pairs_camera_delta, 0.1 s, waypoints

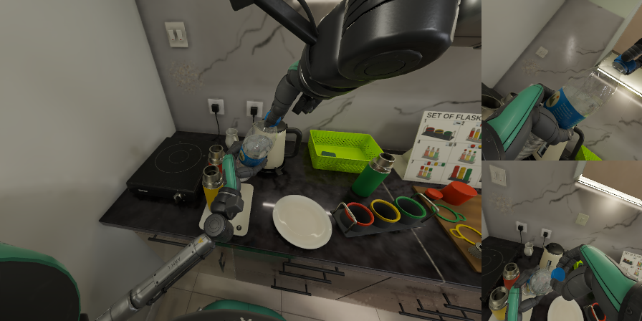R 67 -85 314, -26 47 84, 39 -75 54, 21, tips 22 29 123, 23 66 125, 5 63 124, -10 40 61, -21 40 55. L 43 -25 457, 76 -45 48, 59 78 -21, 56, tips 15 -14 124, 20 -91 128, 3 -78 126, -12 -84 122, -28 -86 109. Base. Head 10 40. Camera 552, -1 -74 -67

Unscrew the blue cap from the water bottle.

R: position x=+0 y=-1 z=-1 rotation rx=+7.1 ry=-12.7 rz=-22.9 grip=-17 thumb thumb_x=-6 thumb_y=+28 thumb_z=-10 index index_x=-1 index_y=-16 index_z=-5 middle middle_x=+1 middle_y=-10 middle_z=-4 ring ring_x=+0 ring_y=+0 ring_z=-2 little little_x=+0 little_y=+0 little_z=-2 | L: position x=+1 y=+0 z=-3 rotation rx=-0.2 ry=-0.2 rz=+0.5 grip=-16 thumb thumb_x=+3 thumb_y=-34 thumb_z=-7 index index_x=+1 index_y=+10 index_z=+1 middle middle_x=+1 middle_y=+14 middle_z=-3 ring ring_x=+0 ring_y=+1 ring_z=+0 little little_x=+0 little_y=+0 little_z=+0 | base forward=+0 left=+0 turn_left=+0.0 | head pan=-0.1 tilt=-0.5
